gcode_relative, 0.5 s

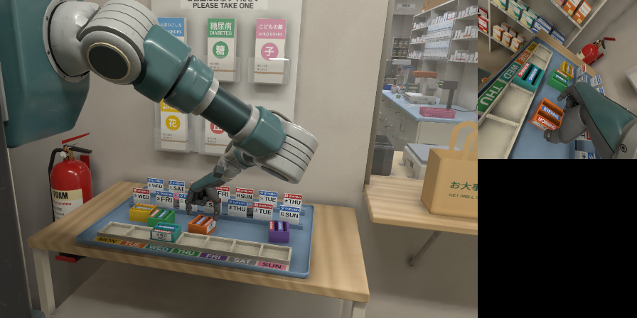R 480 -175 63, 0 1 -100, 19 98 1, 46, tips 15 5 124, 15 89 126, 6 43 74, -10 40 66, -21 39 59. Base. Camera -476 -450 527, 94 17 -28, 19 -98 3

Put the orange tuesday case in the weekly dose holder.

G91 G1 X-1.7 Y0.4 Z-19.6 A0.2 B0.3 C0.0 S43.1
M100 (thumb) 0.2 1.5 0.1
M100 (index) 0.2 -2.0 0.2
M100 (middle) 0.0 0.0 0.5
M100 (ring) 0.0 0.0 0.9
M100 (little) -0.2 -0.3 1.8
